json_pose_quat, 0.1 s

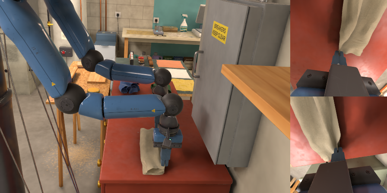R 559 -224 951, -1 0 -100, 100 0 -1, 2. L 559 28 954, 0 0 -100, -100 1 0, 3. Base. Camera 417 -979 1530, 7 91 -40, 100 -5 6
{"right": {"position": [0.559, -0.224, 0.951], "rotation": [0.004, -0.707, -0.707, 0.003], "gripper": 0.002}, "left": {"position": [0.559, 0.028, 0.954], "rotation": [0.002, -0.704, 0.710, 0.001], "gripper": 0.003}, "base": [0.000, 0.000, 0.000]}

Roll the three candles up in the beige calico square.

{"right": {"position": [0.560, -0.224, 0.945], "rotation": [0.003, -0.707, -0.707, 0.003], "gripper": 0.001}, "left": {"position": [0.560, 0.028, 0.948], "gripper": 0.005}}
